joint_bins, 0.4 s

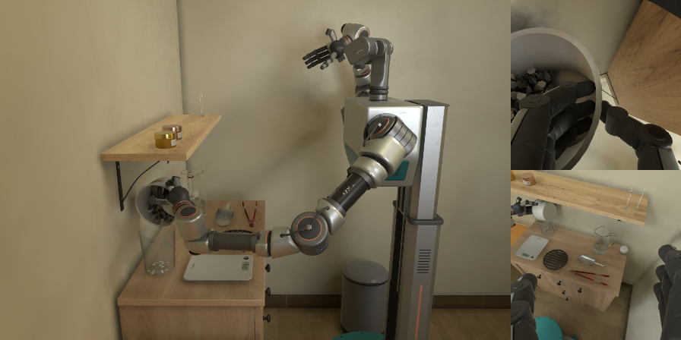R joints 74 112 2 117 -50 92 -80, 226 -381 667, 82 22 -54, 34 -93 13, 126, tips 0 -75 145, 23 74 147, 0 74 147, -23 74 147. L joints 43 26 -35 57 -33 52 -123, 763 182 289, 47 -86 19, -40 -2 92, 0, tips 0 7 142, 23 -10 145, 0 -7 145, -23 -9 145. Torso joints 737. Base. Camera 440 1442 677, 3 -97 -26, -100 -3 -1

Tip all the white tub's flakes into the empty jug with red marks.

128 128 128 128 128 128 128 255 128 128 128 128 128 128 128 128 128 128 128 128 127 125 132 123 134 132 127 0 128 128 128 128 128 128 128 128 128 128 128 128 128 128 128 128
